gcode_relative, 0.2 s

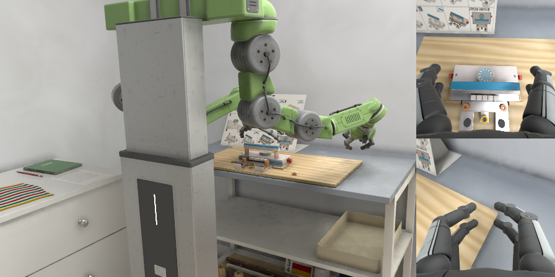R 665 -334 100, 67 39 -64, 50 -87 0, 31, tips 18 -24 147, 18 23 147, -18 23 146, -18 -23 147. L 507 11 136, 70 1 -72, 0 -100 -1, 126, tips 19 85 140, 18 -86 140, -18 -88 138, -18 87 139. Base. Camera -973 -782 485, 79 58 -21, 58 -81 -5

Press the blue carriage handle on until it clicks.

T1 G91 G1 X0.0 Y0.0 Z0.0 A0.0 B0.0 C0.0 S30.9
T2 G91 G1 X0.0 Y0.1 Z-2.7
T2 M100 (thumb) 0.0 -5.7 2.2
T2 M100 (index) 0.0 7.7 3.8
T2 M100 (middle) 0.0 8.2 5.0
T2 M100 (ring) 0.0 -8.1 3.8
